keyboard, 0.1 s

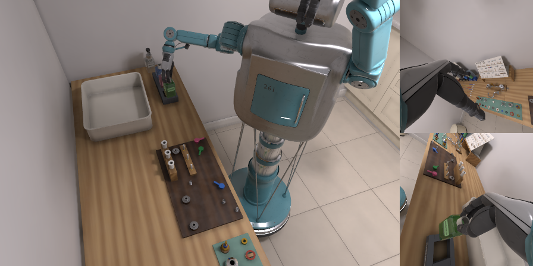R -163 956 1230, 0 100 -1, -31 -1 -95, 18, tips 15 30 124, 24 63 125, 6 64 126. L 214 266 556, -9 98 -16, 46 19 87, 96, tips 15 12 123, 21 -106 124, 4 -106 125. Base. Camera 1133, 0 75 66, 100 0 0

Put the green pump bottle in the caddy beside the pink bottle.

R> a3 f7 w12 e1 x15
